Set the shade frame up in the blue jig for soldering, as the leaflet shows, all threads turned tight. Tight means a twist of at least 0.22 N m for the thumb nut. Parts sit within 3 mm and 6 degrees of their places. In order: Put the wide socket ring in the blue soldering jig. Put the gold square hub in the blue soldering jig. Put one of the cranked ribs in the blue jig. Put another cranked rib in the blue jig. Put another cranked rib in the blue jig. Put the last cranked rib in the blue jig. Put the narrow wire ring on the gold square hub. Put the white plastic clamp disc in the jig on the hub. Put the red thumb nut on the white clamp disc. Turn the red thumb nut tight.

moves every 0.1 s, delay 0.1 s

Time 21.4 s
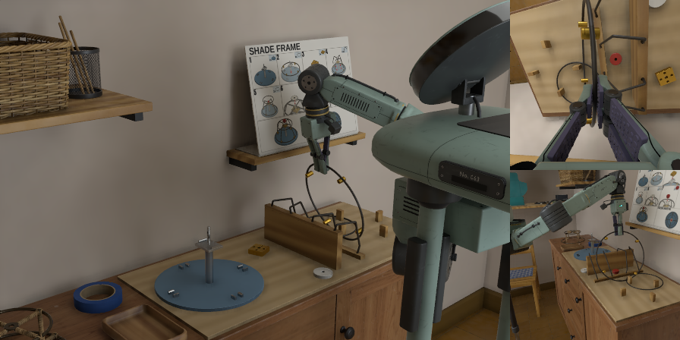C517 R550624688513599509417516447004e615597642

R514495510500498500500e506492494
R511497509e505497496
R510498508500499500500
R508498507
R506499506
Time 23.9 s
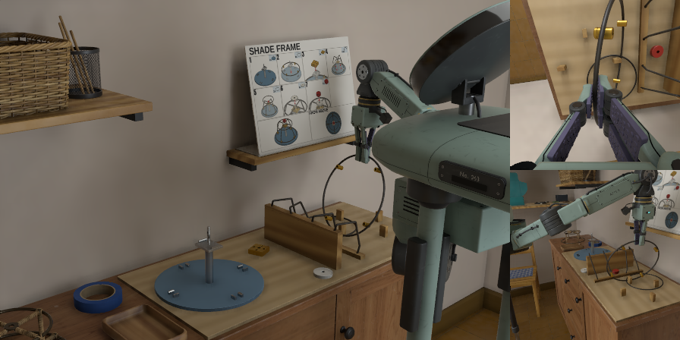C517 R582626717496600496418494443005e617601643

R519514513502501498500e502506502
R518515512e503506502
R518517512502500498500e503507502
R517518512502500498500e503507502
R516518511502500498500
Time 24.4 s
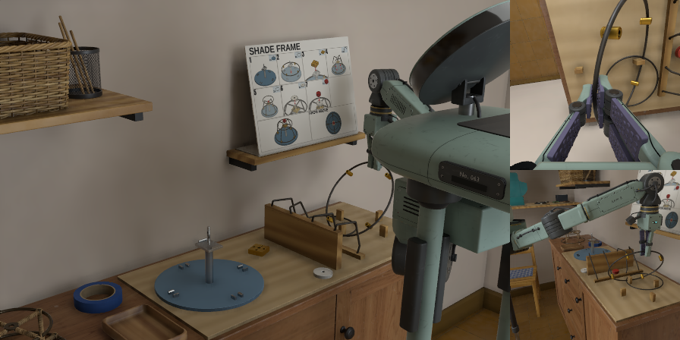C517 R593634724497600498417496444006e617605644

R515519510502500498500
R515522510502500498500
R515524510501500498500
R514526509501500498500
R513528509502500498500
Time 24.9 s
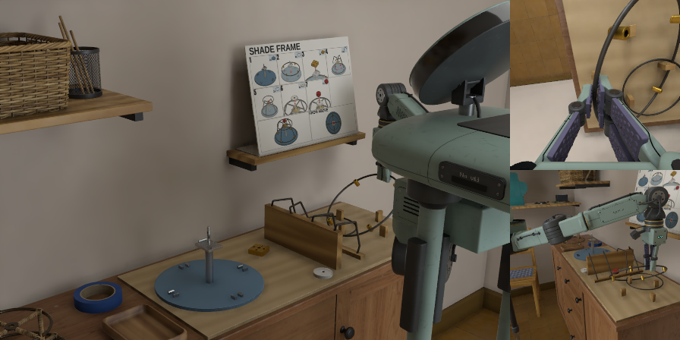C517 R601646730500600500417500444006e619610645

R512529508502500498500
R511530507
R509529506501500498500e506511500
R507528504e506510500
R504525503501501498500e506512499
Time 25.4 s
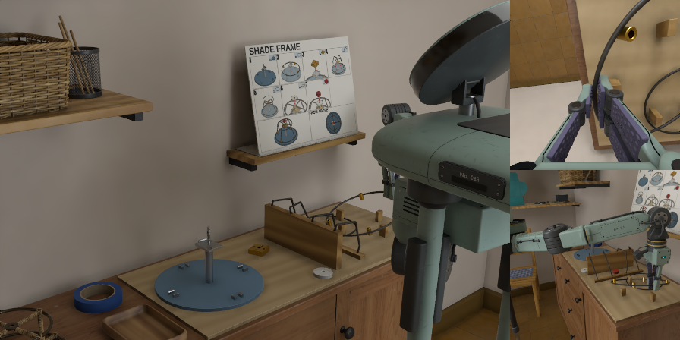C517 R608662734502600502418503443007e622618646

R503524502e505512500
R503520502501500499500e504508501
R502518501
R501515501
R501513501
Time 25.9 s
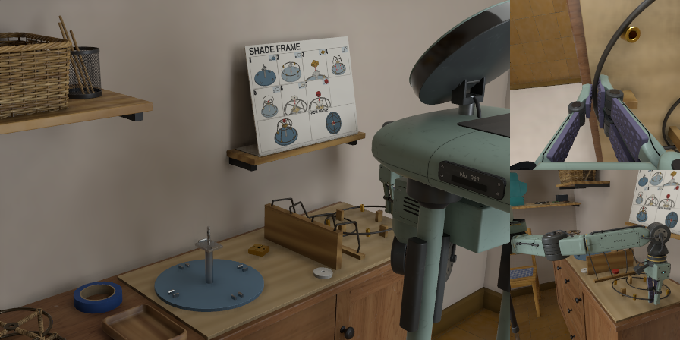C517 R609674735504600503418505443007e625624645

R501510501
R500507500
R500505500499501499500
hold
R500502500
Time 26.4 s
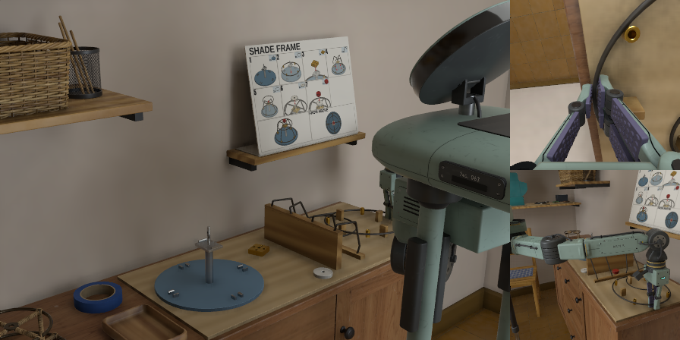C517 R610678735504600504418505443007e627626645

hold
R500500500500500500500
hold
hold
hold
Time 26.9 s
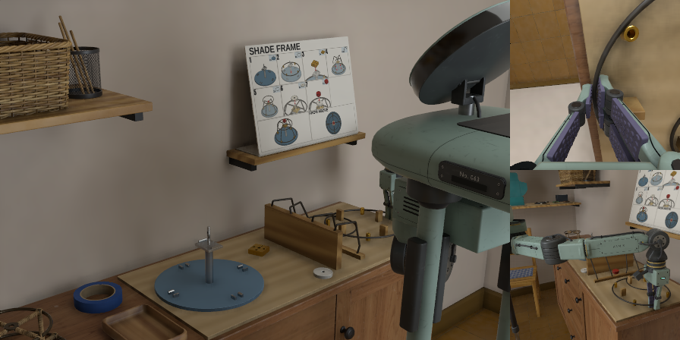C517 R610678735504600504418505443007e627626645

R500501500500500500513
hold
hold
hold
R499501500
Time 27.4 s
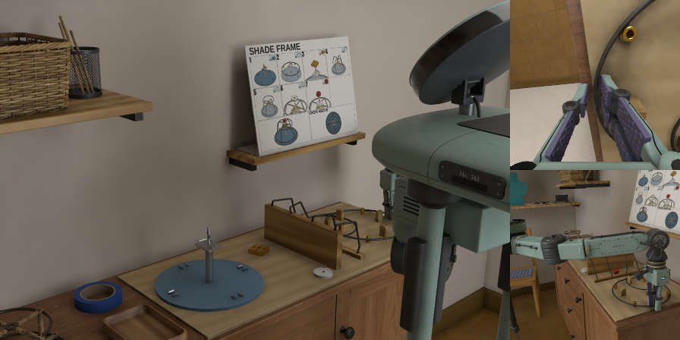C517 R610678736504600504418506443019e627626645

R499493500499501500500
R499482499498501500508
R501476495499507500500
R502477490500515501500
R504484479499523502500
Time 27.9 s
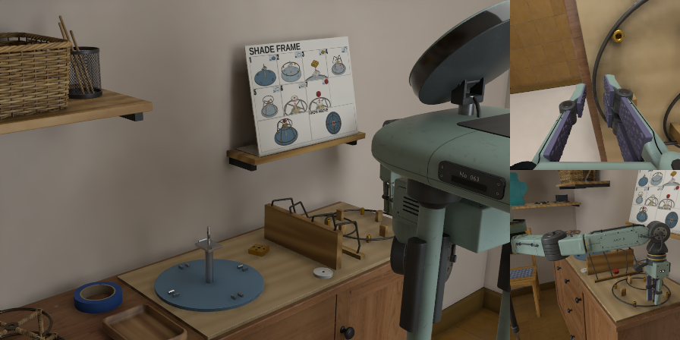C517 R610671734504600503414505450027e625623645

R506490469499529503500e536495480
R507495467499528502500
R506497471499525502500
R504499479499520502500
R503500486499514502500
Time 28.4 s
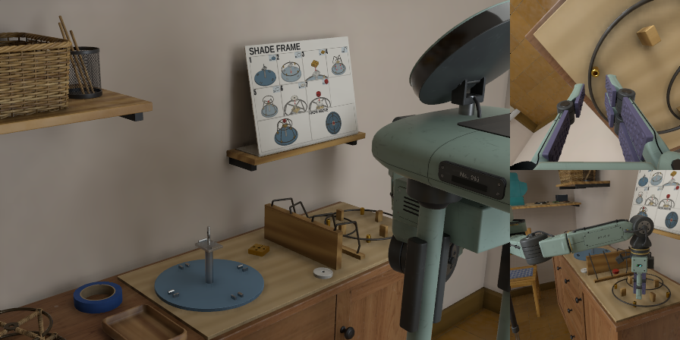C517 R613666719501600501400501495028e641621636

R501501493499508501500
R500501497
R500500499499501500500
hold
hold
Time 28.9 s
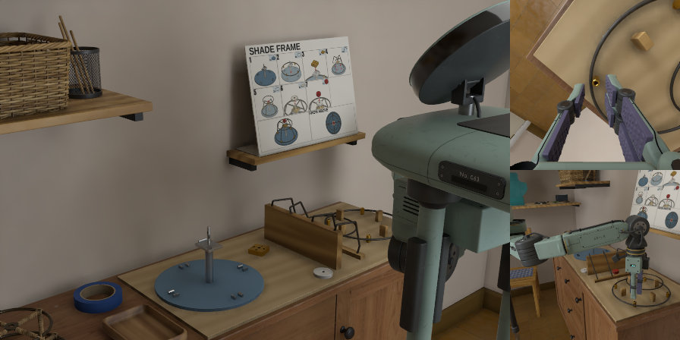C517 R613666717500600500400500506028e645622634

hold
R501508500
R501517500
R501521500e503508499
R500519500e503507498
R500516500e502507499
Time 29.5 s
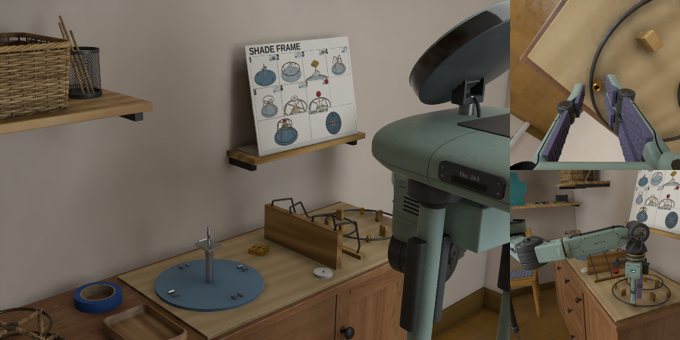C517 R614672717500600500400500506028e646625633

R500513500
R500507500
hold
hold
R500500500500500500472
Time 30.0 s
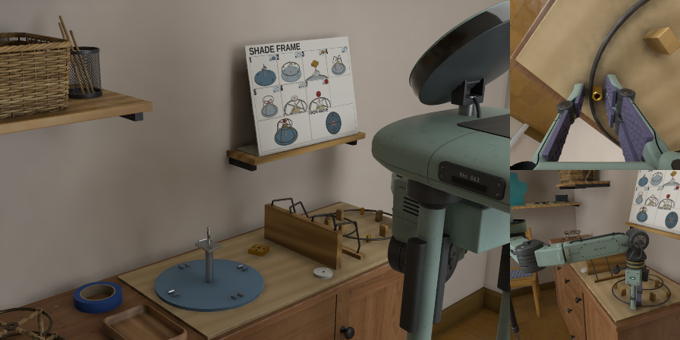C517 R614677717500600500400500506028e646627633

hold
hold
hold
hold
hold
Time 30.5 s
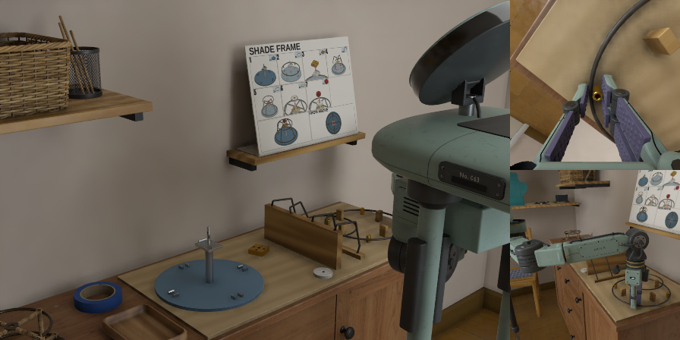C517 R614677717500600500400500506017e646627633

hold
hold
hold
hold
R500495501
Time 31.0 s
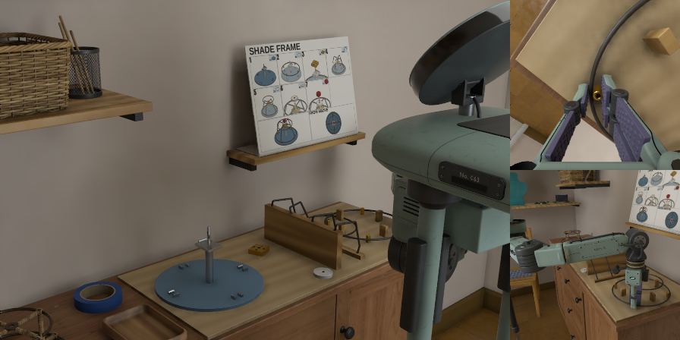C517 R614677717500600500400500506016e646627633

R500490501
R500484500
R500482499
R500479500500500502500
R499480500
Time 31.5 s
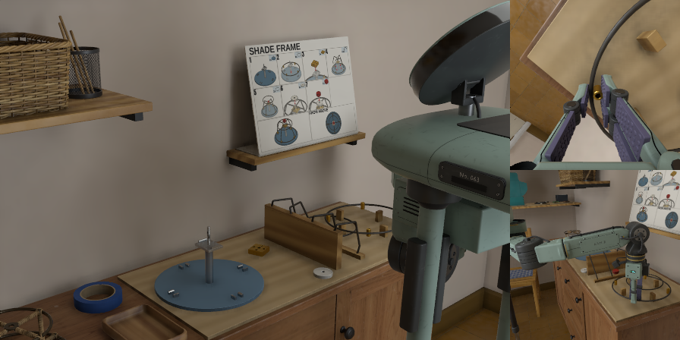C517 R614671717501600500400501506016e646624633

R500482500
R500486500e498489500
R500488500e498490501
R500490500
hold
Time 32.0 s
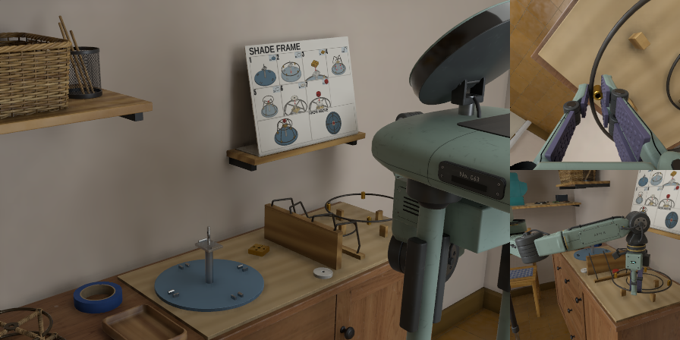C517 R614663717500600500400500506016e644619634

hold
hold
R499491499
R498482497500499501500
R493476491500496501500
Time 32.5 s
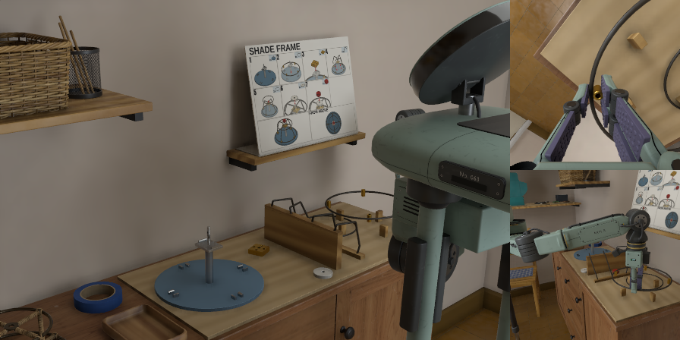C517 R614660717500600500400500506016e644619634

R488475485500494501500e504482492
R484472479500492501500e506473487
R481469475500490501500
R476468471500489502500
R473471469499489502500
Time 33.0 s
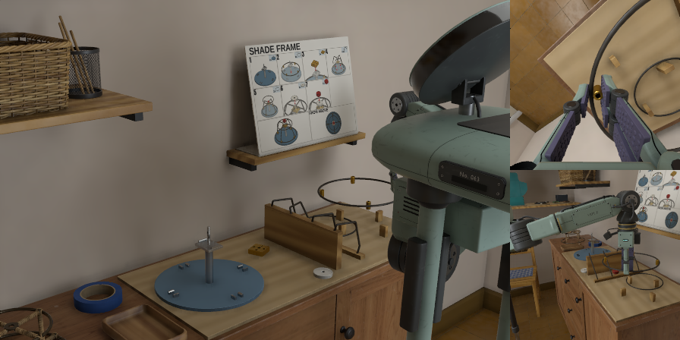C517 R605645706500600501400500491016e646608629

R468473468499490502500e500485494
R464477468499490501500
R463482469499491501500
R460487469499492502500e494493502
R458491469499492502500e492492503
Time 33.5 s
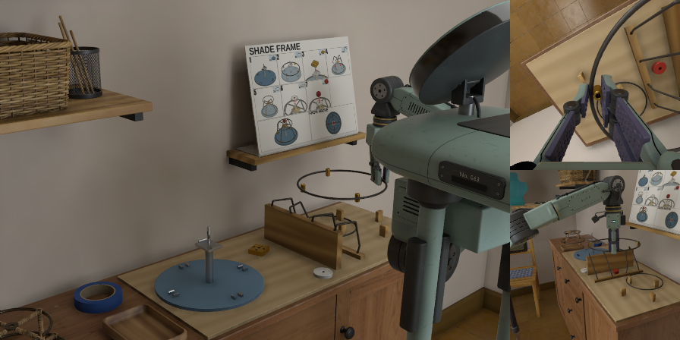C517 R588633689499600500404499473016e646602626

R456492469499492501500
R457494470499493501500
R457494470499493502500e486493508
R457494470499493502500e484491508
R457493470499493502500e480492510
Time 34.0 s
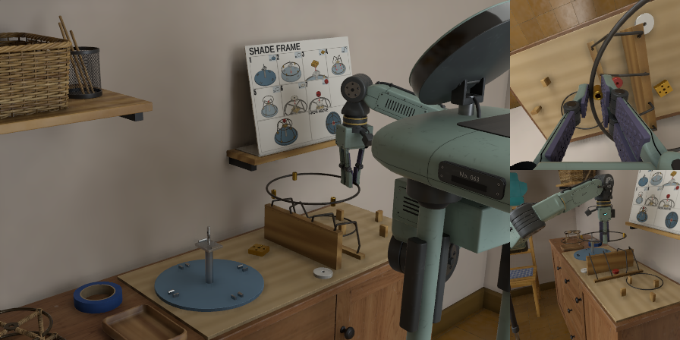C517 R565629672499600500409499460016e640598629

R457494469499493501500e478492511
R457495470499493501500e475498515
R457499472499493502500
R455505473499493502500
R456511476499494501500
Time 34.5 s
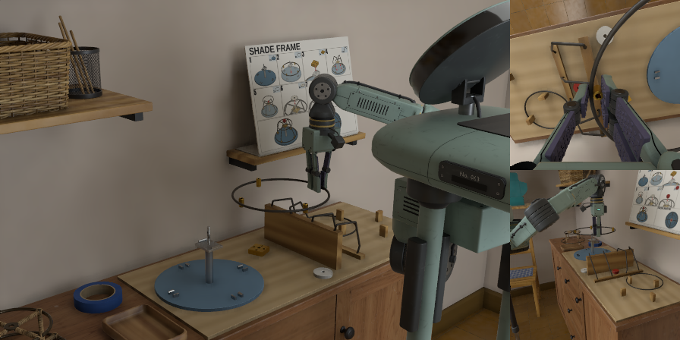C517 R541628656499600499415498448016e627595636

R458517478499494501500e469501513
R460524483500494502500e471504512
R462529487500495502500e472509513
R463535489499495502500e471513514
R465537492499496502500e472515513
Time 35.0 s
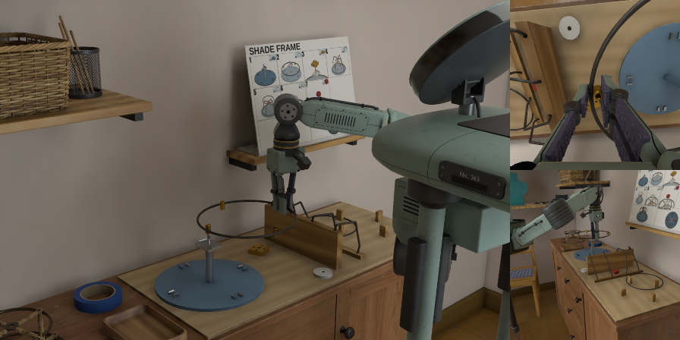C517 R519640646499600499420499440016e610596643

R470535494499496502500e475514510
R473532494499497502500e476515509
R475528495500497502500e478513507
R478524496e480513506
R482520496499498501500e483512505
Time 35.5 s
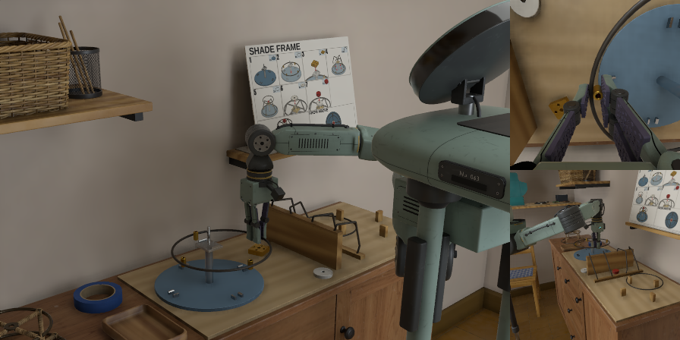C517 R504658642499600499424498435016e596603648

R485517497499498501500e486511504
R488514498e490507502
R492509499500499502500
R496504499
R498501499
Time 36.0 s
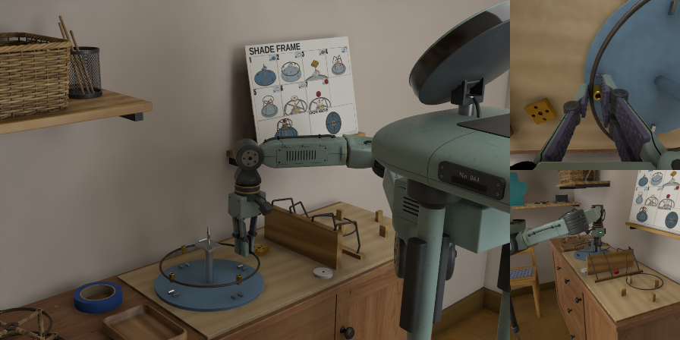C517 R497666641498600499426498433016e588607649

hold
R500500500
R500500500499500500500
hold
hold
hold
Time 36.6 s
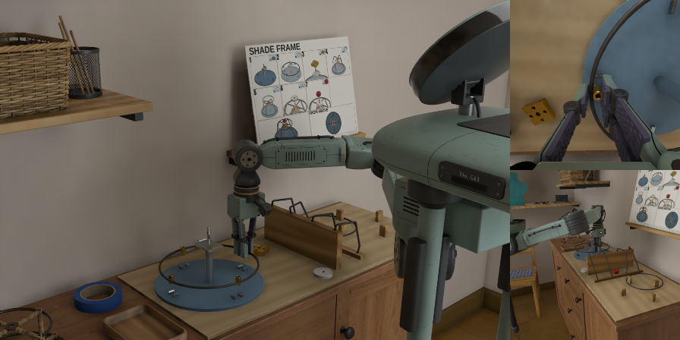C517 R497667641498600498426498433016e588607650

R500500501
R500501501
R500503501
R500504500
R500504500
R500504500
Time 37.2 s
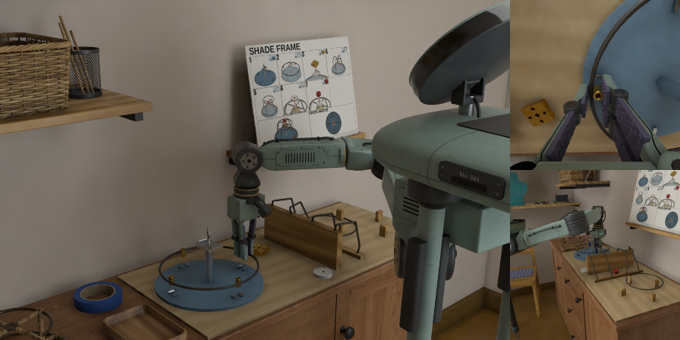C517 R497668641498600498426498433016e588608650

R500505500
R500505500
R500504500
R500504500
R500505500
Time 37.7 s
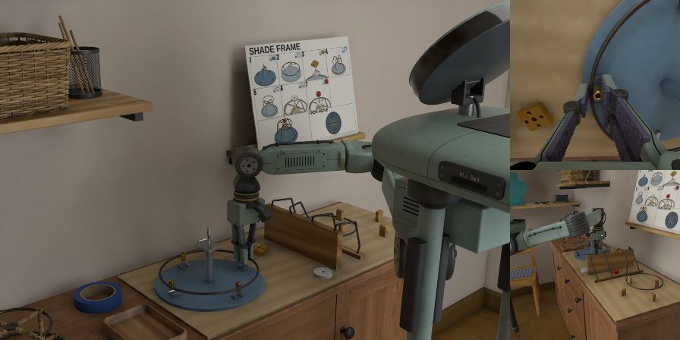C517 R497671641498600498426498433016e588610650

R500505500
R500505499
R500504499
R500504500
R500504500
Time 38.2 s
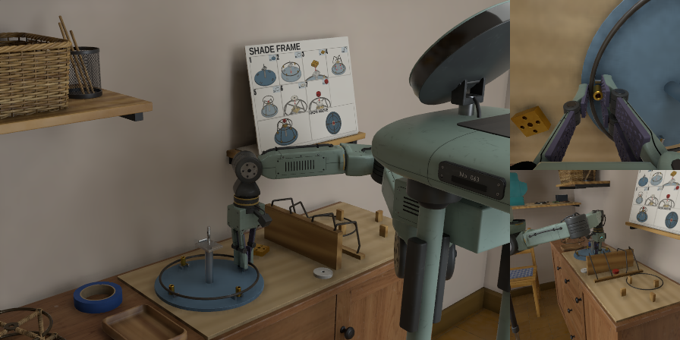C517 R497674641498600498426498433016e588611651

R500503500
R500499500
hold
hold
hold
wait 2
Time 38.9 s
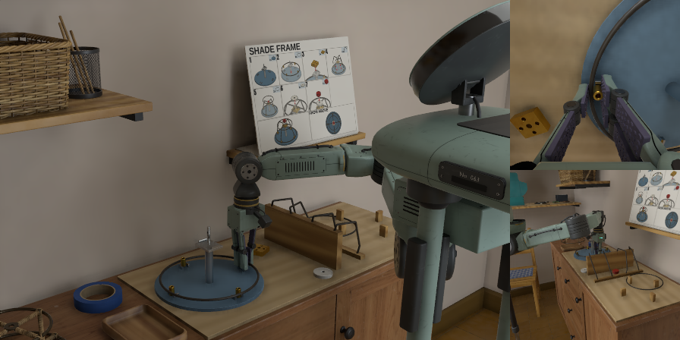C517 R497674641498600498426498433016e588612651

R500500500499500501512
R500500500500500500500
hold
hold
hold
R500493500
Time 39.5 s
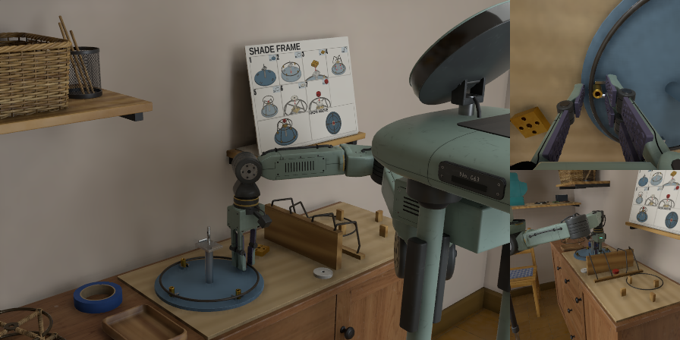C517 R497674641498600498426498433028e588612651

R500482500500499500500
R501479501501494500500
R501484502503486500500
R501489503504478500500e502495499
R502493504505473500500e504496499
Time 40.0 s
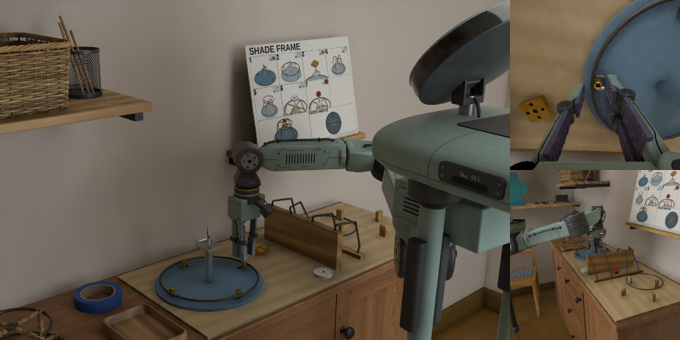C517 R497667641498600500433499425028e588609650

R502495505506469501500e506501500
R502497505505467502500e508505501
R502498505505466501500e508504501
R503499506505465499500e506504501
R503499506504464498500e505505501
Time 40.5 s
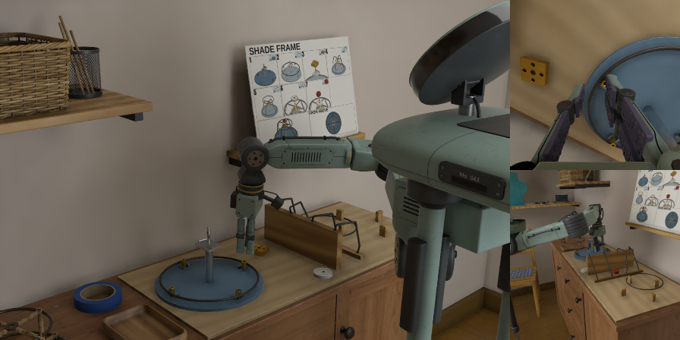C517 R498664644494600508485507401028e591610650

R503499507504465497500e504505501
R504499507505466496500e503503501
R504499507506466496500e503501500
R504499508507466496500e504501500
R504499509508466495500e505501500
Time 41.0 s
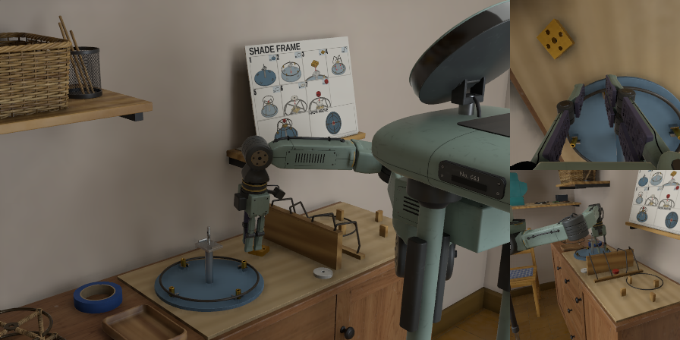C517 R500664648493599512549514414028e593612651

R504499509508467496500e507501500
R504500508509467496500e510499499
R504500509510466497500e514501499
R505499510510466498500e517504499
R505499510510466498500e520503498
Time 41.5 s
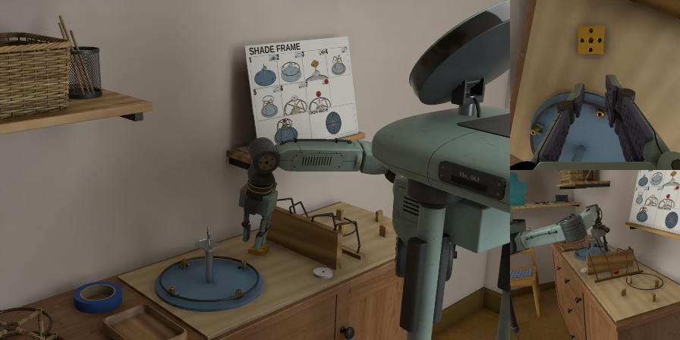C517 R502663652489597523591519464028e598612650

R505500511510466498536e522503497
R505500513510467498500
R506500514511467498500
R507500514512467498500
R508501515512468498500e528508494
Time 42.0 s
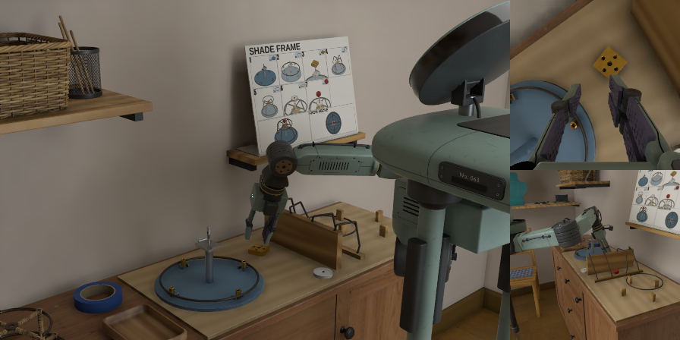C517 R505663659475592530595516528042e610615649

R507501514511472498500
R506501513510477498500
R505501510508482499500
R504501507506488499500
R503501505504493499500
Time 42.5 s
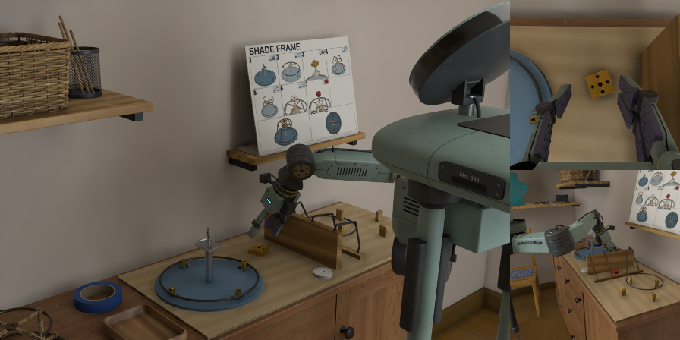C517 R508664666462587532570504572064e621620647

R501501502502496500500
R500500501
hold
hold
R500502500
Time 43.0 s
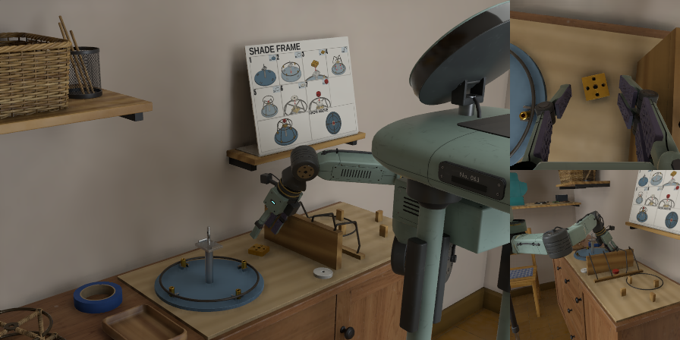C517 R509664668460586533564500577064e623621646

R498509502
R496517504
R494521505
R494522505
R496519504e496506502
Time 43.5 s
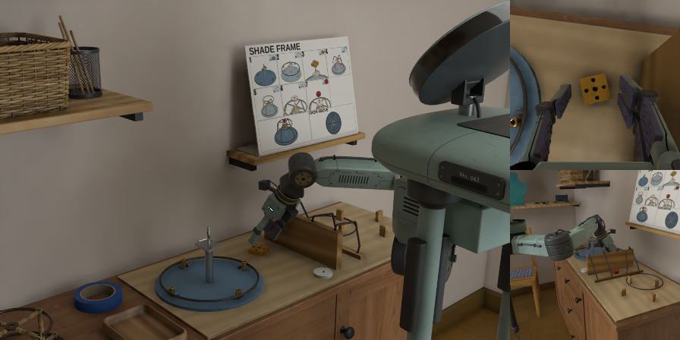C517 R507670669460586533564500577064e622624647

R498514503
R499507501
hold
R500500500
R500500500500500499460
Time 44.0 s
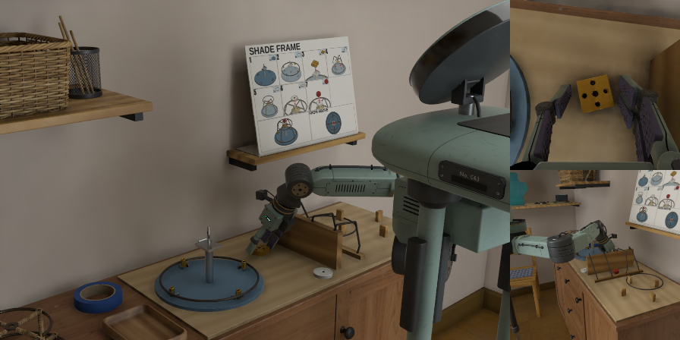C517 R506676670460586533564500577064e621627648

R500500500500500499460
R500500500500500500460
R500500500500500500460
R500501499500500500460
R500501500500500500490
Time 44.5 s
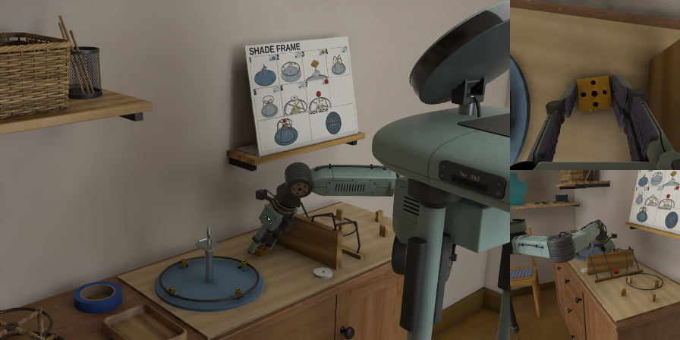C517 R506676670461586533564500577045e620626648

R500501500500500500490
R500501500500500500490
R500501500500500500490
hold
hold
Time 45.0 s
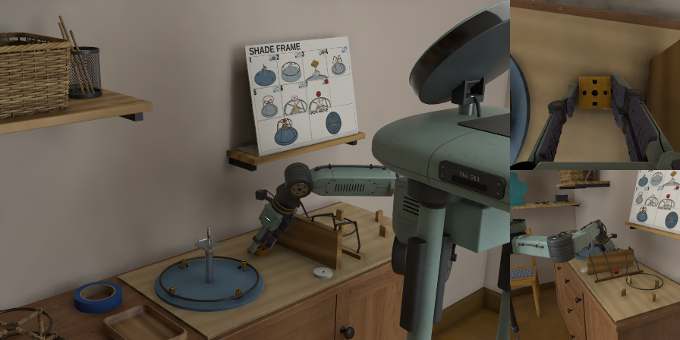C517 R506676670461586533564499577043e620626648

R499491499
R498481497
R494472489500501501500
R490467481
R487462475500501500500
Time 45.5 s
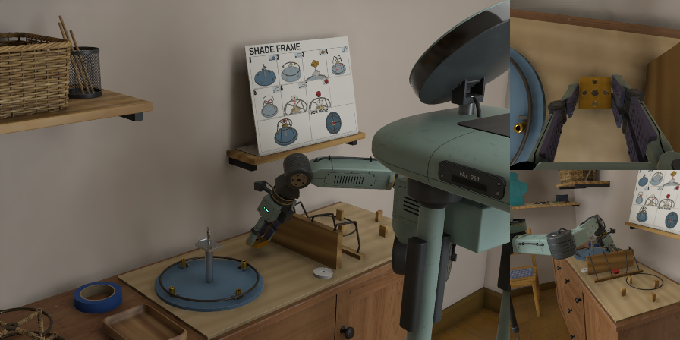C517 R504667667461586533565500576043e619623648

R486458472500502499500e480471501
R484456469e477467499
R482456469500501500500e475468498
R481457468500502500500e473469497
R480459467500503500500e469473497
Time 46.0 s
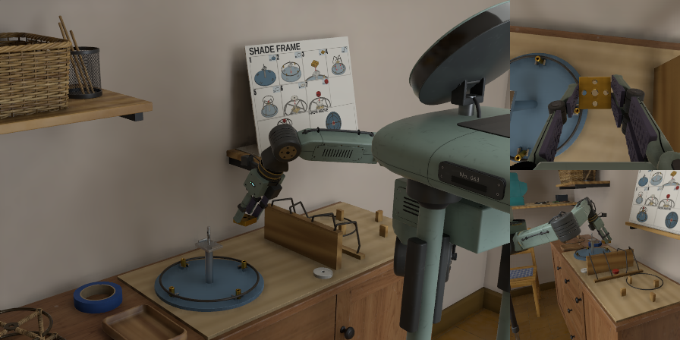C517 R496645651462586534567500574043e608608648

R478462466500503500500e461486500
R475466465500503500500e457487499
R473478464500503500500e454490497
R472490462500504500500e452496497
R476505467e460501497
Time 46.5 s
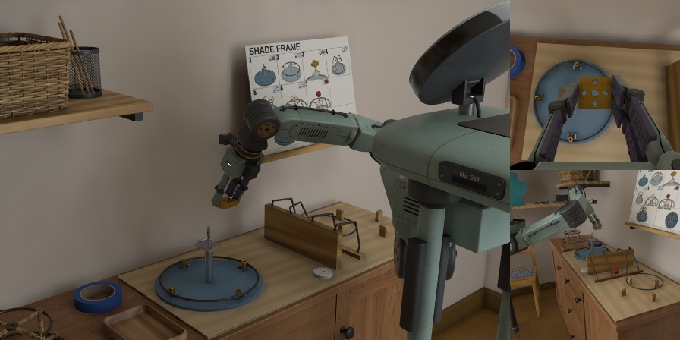C517 R483628632465586536571500570043e587598646

R482515474501503500500e472500497
R489517483e483501498
R493513489e491501499
R497508495
R499504498
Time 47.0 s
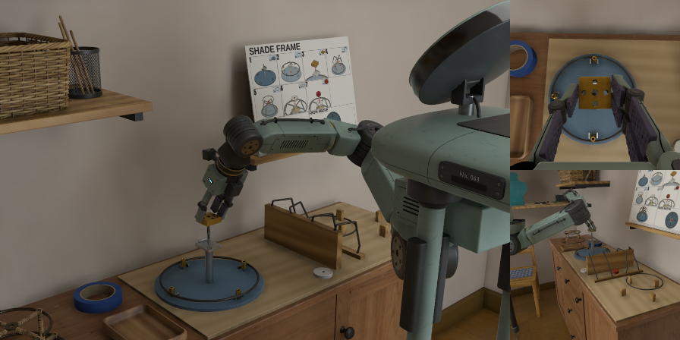C517 R476635621466586538574499567043e572598645

hold
hold
hold
R501500500500501500500
R501501500500502500500
R501502499
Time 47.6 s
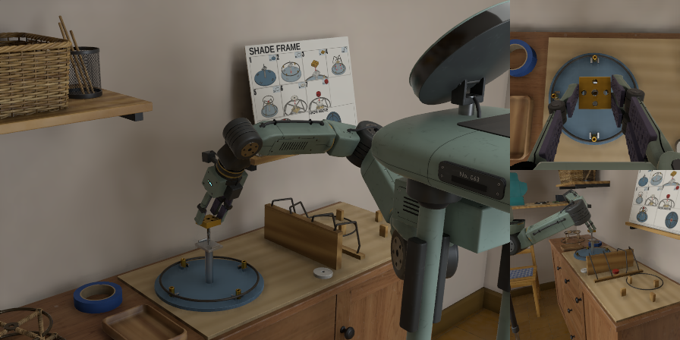C517 R476636621467586539575499567043e572599645

R501503499
R500504500
R500505500
R500505500
R500505500
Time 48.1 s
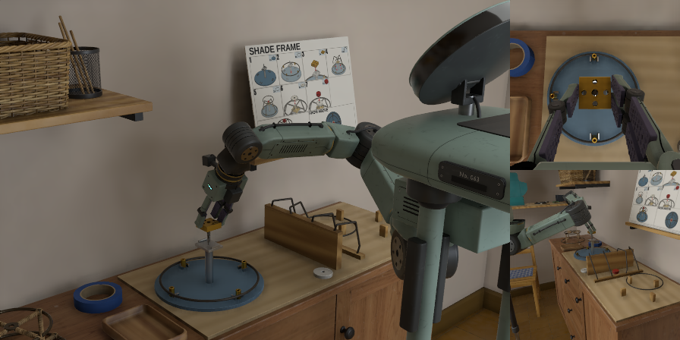C517 R476638621467586539575499566043e571599645

R500505500
R500505500
R500505500
R501505499
R501505499
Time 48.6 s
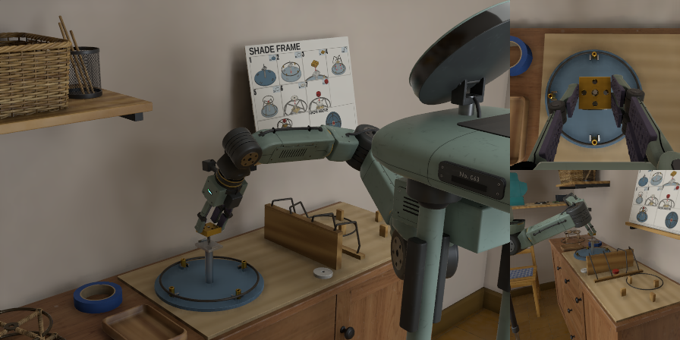C517 R476641621467586539575499566043e571601645

R500505500
R500504500
R500504500
R500505500
R500505500
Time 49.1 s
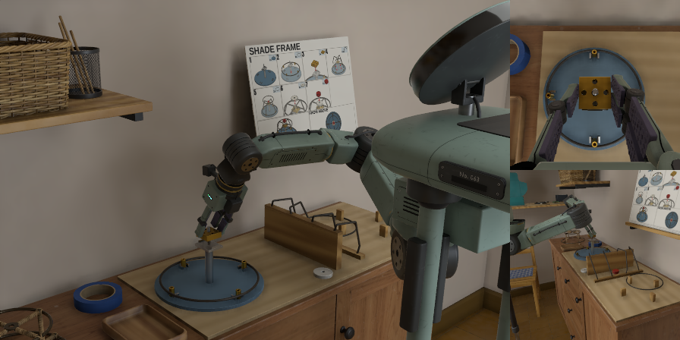C517 R476644621467586539575499566043e571602646

R501505499
R501505499
R500505500
R500505500
R500504500
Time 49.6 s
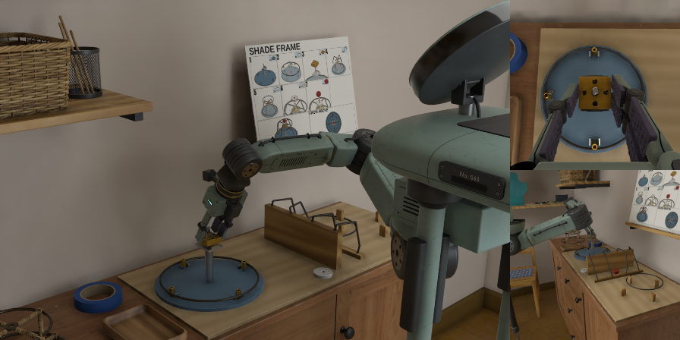C517 R476647621467586539575499566043e571604646

R501504500
R501504499
R500502499
hold
hold
R500501500500500500514
